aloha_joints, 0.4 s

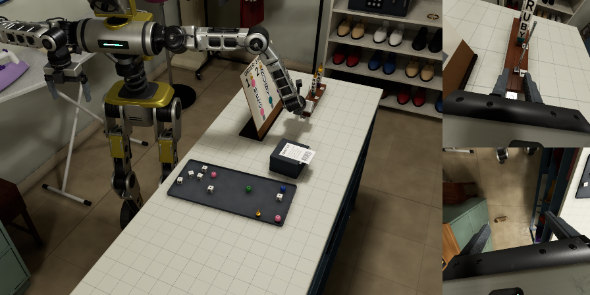R joints 118 29 -94 110 -64 90 -100, 356 -69 332, 0 0 -100, 0 100 0, 110. L joints 37 96 -121 68 -93 55 147, -115 721 46, -78 25 -57, 30 95 0, 30. Torso joints 472. Base. Camera 1460 680 1113, -75 -16 -64, -18 98 -4
[0.639, 1.680, -2.115, 1.193, -1.624, 0.961, 2.563, 0.27, 2.055, 0.509, -1.649, 1.923, -1.120, 1.578, -1.743, 1.00, 0.472, 0.000, 0.000, 0.000]

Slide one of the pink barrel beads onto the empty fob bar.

[0.714, 1.719, -1.834, 1.308, -1.779, 1.319, 2.615, 0.27, 2.055, 0.509, -1.649, 1.923, -1.120, 1.578, -1.743, 1.00, 0.472, 0.000, 0.000, 0.000]
